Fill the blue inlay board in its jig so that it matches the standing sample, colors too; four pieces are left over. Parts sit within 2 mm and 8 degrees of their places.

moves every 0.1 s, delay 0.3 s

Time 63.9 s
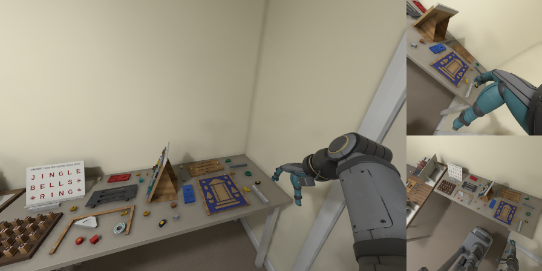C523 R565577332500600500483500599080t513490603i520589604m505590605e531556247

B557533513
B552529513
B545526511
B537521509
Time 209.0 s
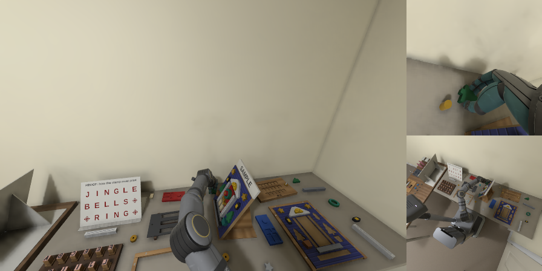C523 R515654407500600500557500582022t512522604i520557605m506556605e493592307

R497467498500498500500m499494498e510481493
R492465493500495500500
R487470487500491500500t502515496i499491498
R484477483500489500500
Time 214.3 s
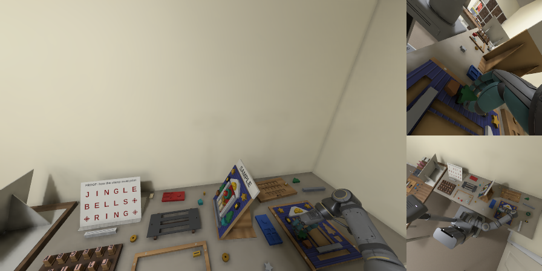C523 R604648345490599505401490500021t512523604i520557605m505556605e598610277

R499502501499502499500
R499504502498503499500
R499505502
R499505501m500495499
R501503499
R502502498
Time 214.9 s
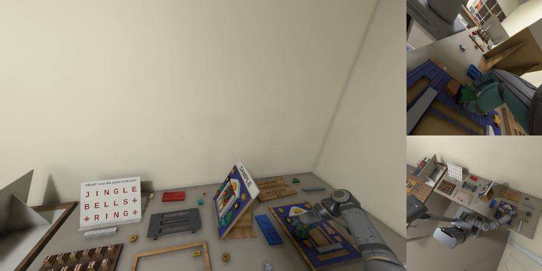C523 R604649345491600503400491503021t512523604i520557605m505556605e598610277

R502501499499500497500
R500502500497500494500
R498503501496500493500
R497503502497500494500
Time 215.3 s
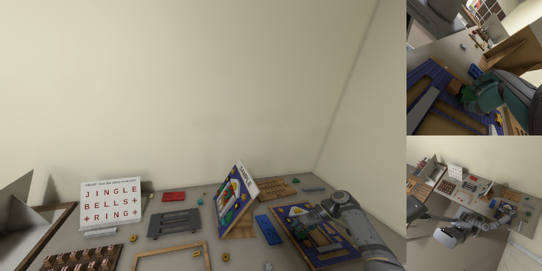C523 R605650344491600503400491503021t512523604i520557605m505556605e598611277

R497502502498500496500
hold
R499500501
hold
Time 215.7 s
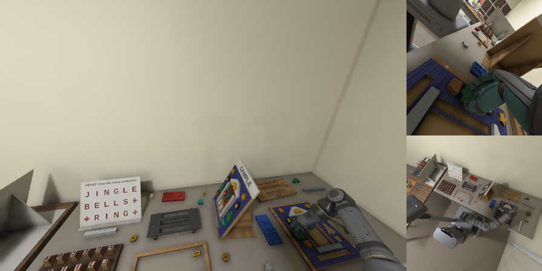C523 R604651345499600499400499503021t512523604i520558605m505556605e598609277

hold
Rt502512496i499492498m500495498
Rt501504499i500497499m500498499
Rt500499500i500501500m500501500
Rt500499500i500502500m500502500
Rt500499500i500502500m500502500
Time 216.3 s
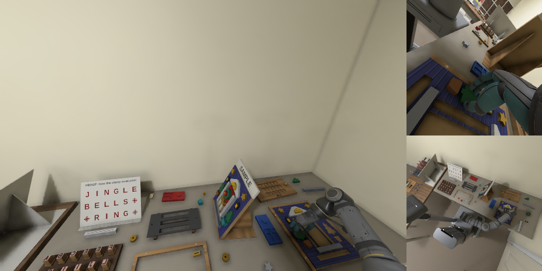C523 R604651345499600499400500503022t512522604i520558605m505556605e598608277

Rt500498500i500502500m500503500
Rt500495500i500505500m500506500
Rt500493500i500504500
Ri500502500
Rt500497500
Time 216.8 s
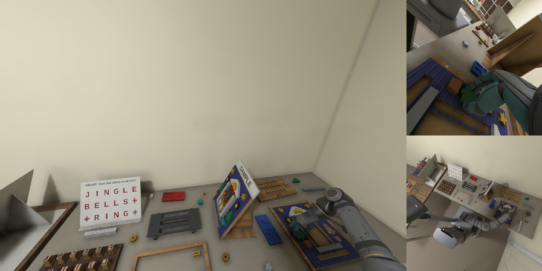C523 R604651345499600499400500503028t512520604i520561605m505560605e598608277

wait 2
R499497500
R499486500
R498473500t501497500i500503500m500504500
R492464497500499500500t501492500i500509500m500509500
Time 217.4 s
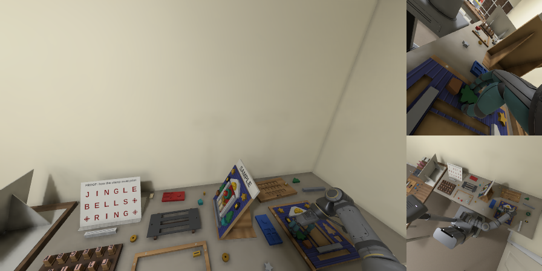C523 R604651345499600499400499503036t512514604i520563605m505563605e598608277

R482460493500498500500t500487500i500514500m500514500
R466457487500496500500t500488500i500513500m500512500e499482482
R452453482500494500500
R437449477500492500500
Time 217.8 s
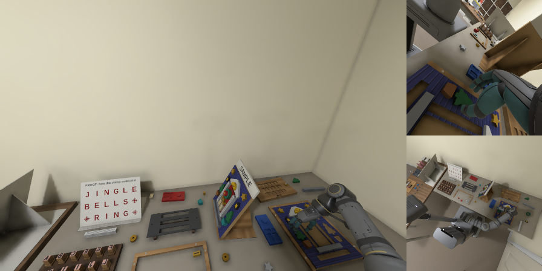C523 R603642344500600499400500502046t513510604i520569605m505569605e597603276

R427445474500491501500
R421443473499491501500e490473480
R418444475499491501500e489475488
R417451480499492501500
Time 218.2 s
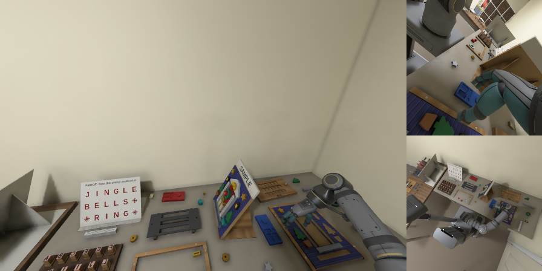C523 R586626338501600500400501495066t513500604i520579605m505579605e595595267

R416460484500493501500
R415475491
R415488498500501501500
R415497508500513502500
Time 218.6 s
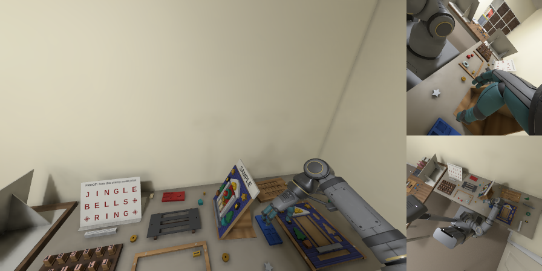C523 R561609330501600500401501486066t513500604i520579605m505579605e592588264

R417499517500526502500
R420499527500535502500
R424501536501539501500e457459506
R428507546501540501500e446457509
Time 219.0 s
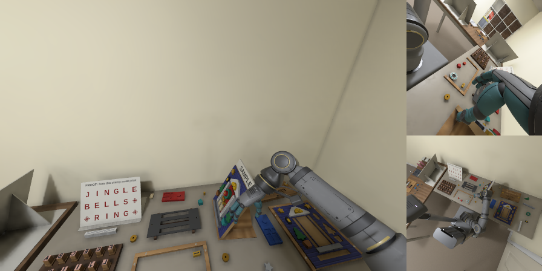C523 R529603329501600499400501490066t513500604i520579605m505579605e585577268

R433514552502540501500e436459512
R443523553502537502500e433466514
R453530550502533501500
R461533546501529501500
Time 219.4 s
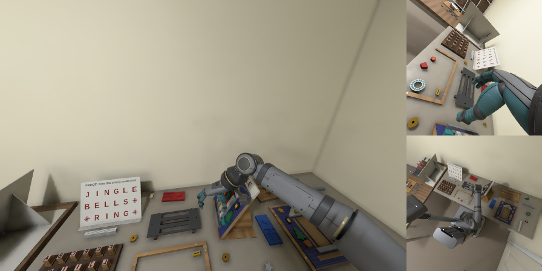C523 R503604341501600498406502535066t513500604i520579605m505579605e567562272

R470527540502524501500e442490515
R476519535503520501500e465499519
R480516532503517501500e485505527
R479520533502517500500e490510535
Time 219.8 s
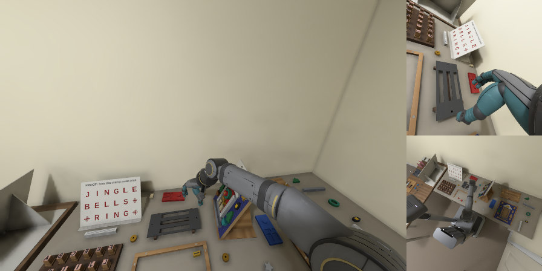C523 R486615358501600497426502568066t513500604i520579605m505579605e543555277

R477523535502518500500
R476525537501519500500
R476525538502520500500
R477526537501520500500
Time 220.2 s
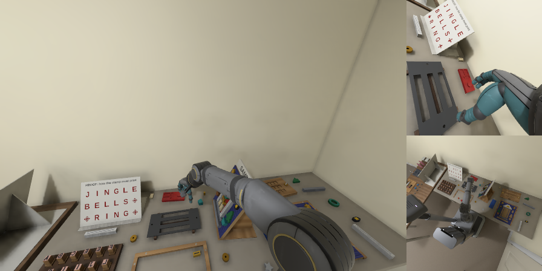C523 R480620367500600499440501580066t513500604i520579605m505579605e540556284

R478525536502519500500
R481523533502517500500
R482521530502515500500
R484519528501514500500
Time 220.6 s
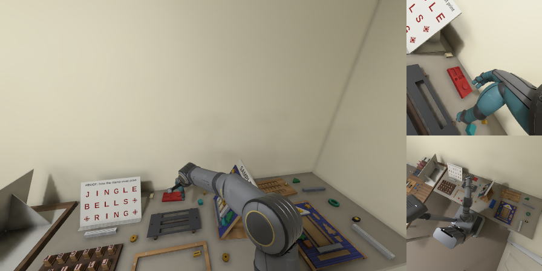C523 R470630381500600499463501593066t513500604i520579605m505579605e530564301

R485520527501514500500
R486522525501513500500
R489521520501510499500
R494514512501506499500
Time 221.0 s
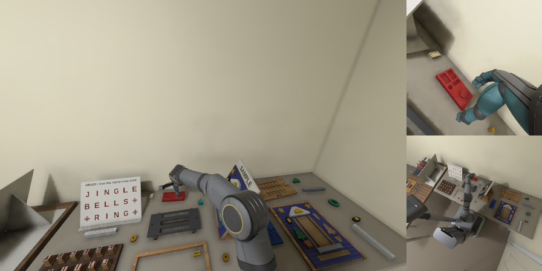C523 R464637391500600499480501598066t513500604i520579605m505579605e521573309

hold
hold
hold
hold
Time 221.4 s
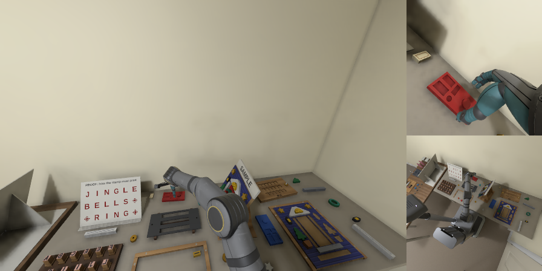C523 R461643397500600500491500600066t513500604i520579605m505579605e515579313

hold
hold
R501499501
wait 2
R501499500
hold
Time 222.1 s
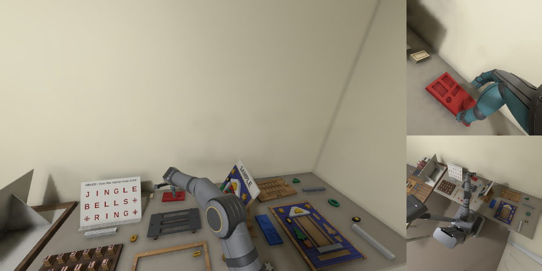C523 R461643397501600500492500600066t513500604i520579605m505579605e515579313

hold
R496507500500500501500
R492515501
R492521501
R496521501
R500518500
R501514499t500505500i500497500m500497500
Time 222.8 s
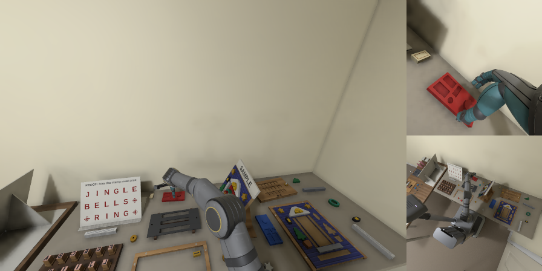C523 R460645397500600500492500600066t513500604i520579605m505579605e514580314

R501508500t500507500i500495500m500495500
R501504500t500507500i500495500m500495500
Rt500505500i500495500m500495500
Rt500502500i500499500m500498500
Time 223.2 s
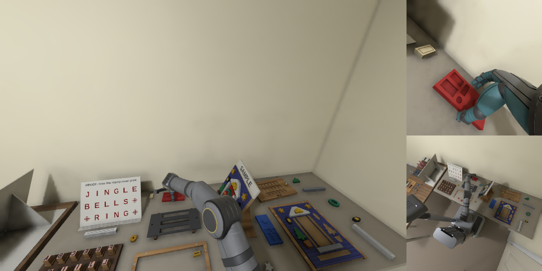C523 R458653397500600500492500600063t513502604i520578605m505578605e513583315

Rt500508500i500496500m500497500
Rt501516499i499493500m500494499
Rt501521498i499490500m500491499
hold
Rt501520498i499489500m500489499
R500498500t501519498m500490499
R500486500i499490500
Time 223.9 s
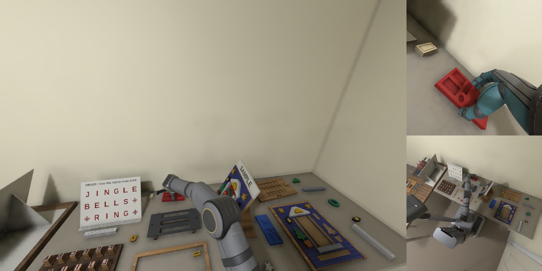C523 R459653398500600500492500600053t513508604i520574605m505574605e513583315

R501473499500499500500t501518498m500491499
R505462493500498500500i500491500
R510460486500496500500
R513464479500494500500e523471483
R515469475500492500500
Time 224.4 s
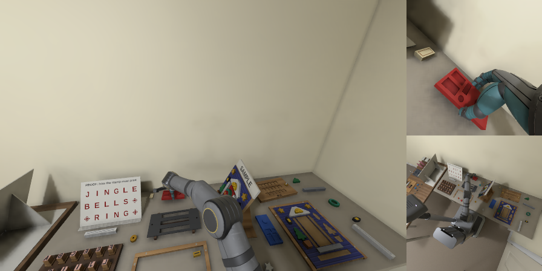C523 R459646397500600500491500600053t513508604i520573605m505573605e514580313

R516473474500492500500
R518473471499491500500
R526463459499487500500
R534455445499483500500
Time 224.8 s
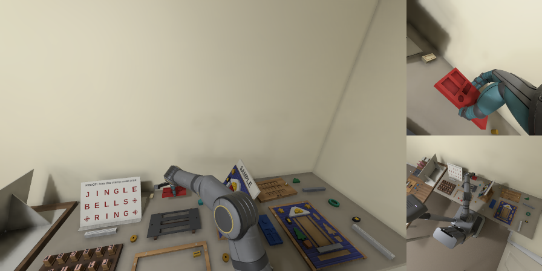C523 R463636390500600501484499599053t513508604i520573605m506573605e520572309

R538462438499481500500
R537478440499481499500
R536494444499482499500
R538500445499481499500e480493423
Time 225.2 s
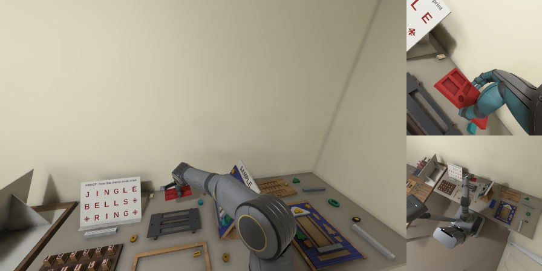C523 R473622373499600501465499594053t513508604i520573605m506573605e532557288

R540500445499480499500
R543498442499477500500
R547497439499474501500
R552498438499470501500
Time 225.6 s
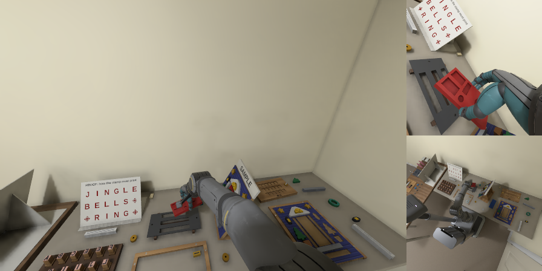C523 R487621353501600500445500584053t513508604i520573605m506573605e527553261

R555498440499467501500
R558499446499464501500
R561502453499462500500
R562512464499460500500e509494513
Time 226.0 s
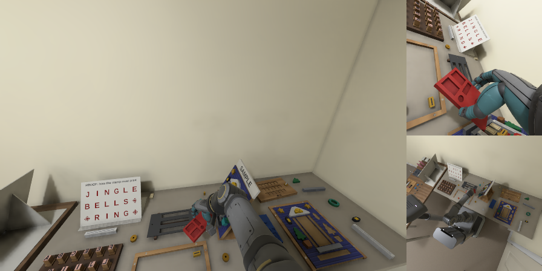C523 R504620332500600501421500561053t513508604i520573605m506573605e529557242

R559523474498461499500e509488531
R548527484498468499500
R535525491498476499500
R527521496499482499500
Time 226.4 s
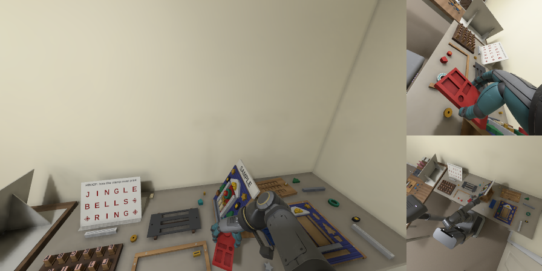C523 R524623318499600502402499520053t513508604i520573605m506573605e532557242

R523520498499485499500
R521521499500486499500
R518522499500488500500
R512517499500492500500
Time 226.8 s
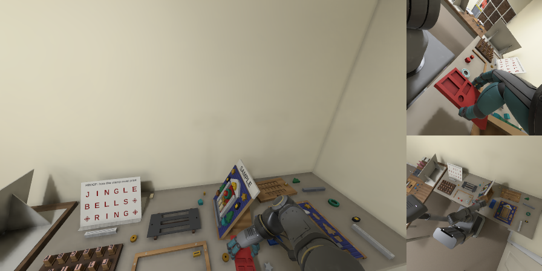C523 R534631315499600500400499497053t513508604i520573605m506573605e534554251

hold
hold
hold
hold
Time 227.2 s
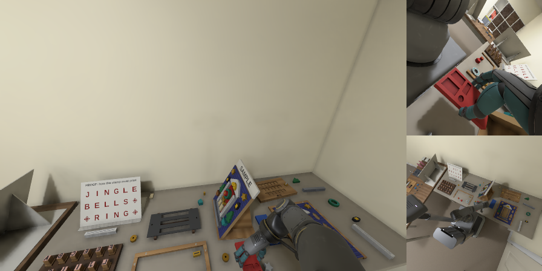C523 R540637315499600500401499484053t513508604i520573605m506573605e536553260

hold
hold
R500500501
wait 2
B500498500
B500492500
B500483500
B499473500
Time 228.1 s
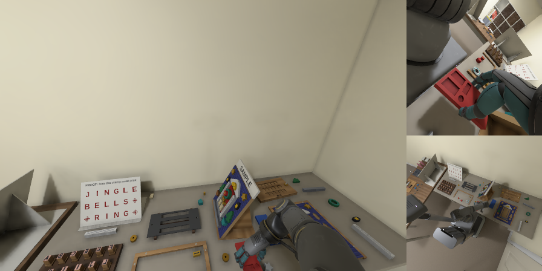C523 R540638315500600500401500484053t513508604i520573605m506573605e537553260

B499463500
B499455500
B499448500
B498442500
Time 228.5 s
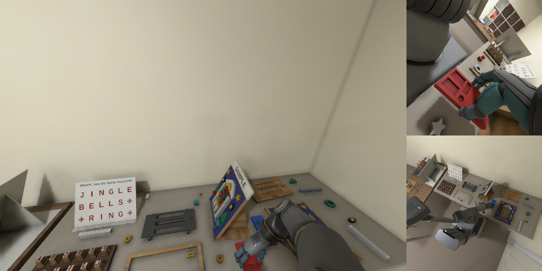C523 R540638315500600500401500484053t513508604i520573605m506573605e537553261

B498436500
B498431500
B499428500
B498427500
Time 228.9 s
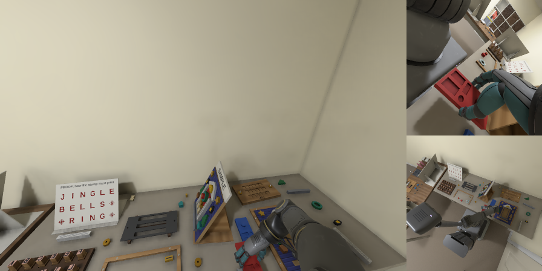C523 R540638315500600500401500484053t513508604i520573605m506573605e537553260

B498426500
B498427500
B499429500
B499433500
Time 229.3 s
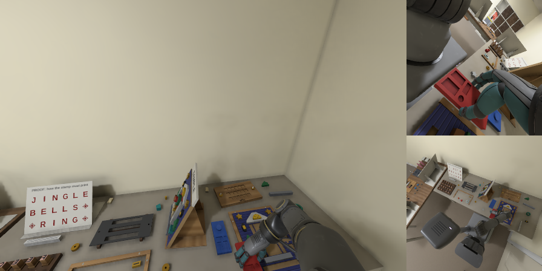C523 R540638315500600500401500484053t513508604i520573605m506573605e537553260

B498437500
B498443500
B499450500
B499457500
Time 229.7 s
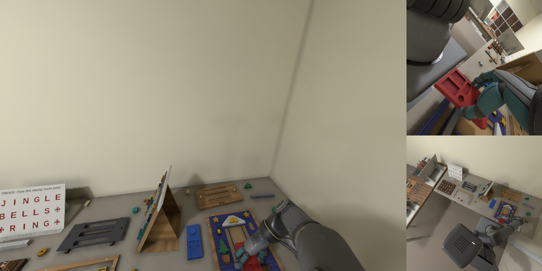C523 R540638315499600500401500484053t513508604i520573605m506573605e536553260

Rt502518498m499491499 B499466500
B499475500
B500485500
B500493500
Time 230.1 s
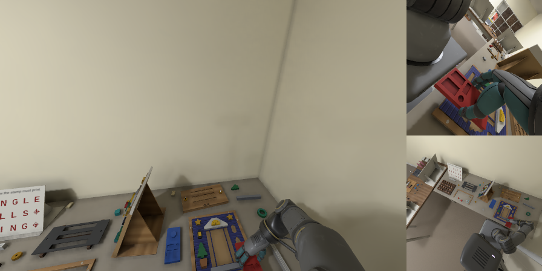C523 R540638315499600500401499484053t513508604i520573605m506573605e534553260

hold
hold
hold
hold
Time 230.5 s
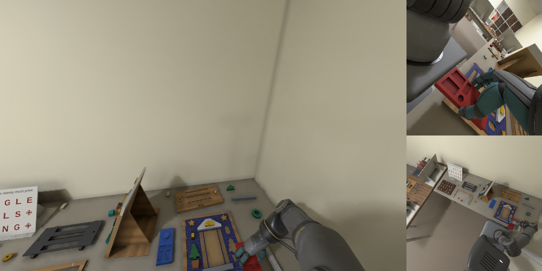C523 R540638315499600500401500484053t514508604i520573605m505573605e536553260

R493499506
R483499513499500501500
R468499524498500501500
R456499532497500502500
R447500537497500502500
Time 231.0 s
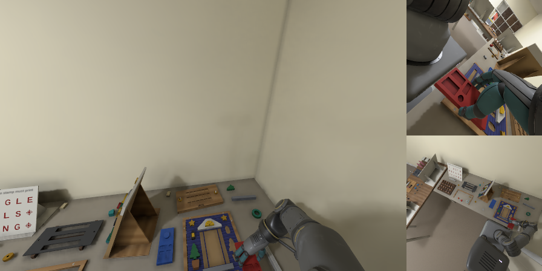C523 R538638316499600500401499484053t514508604i520573605m505573605e536553261

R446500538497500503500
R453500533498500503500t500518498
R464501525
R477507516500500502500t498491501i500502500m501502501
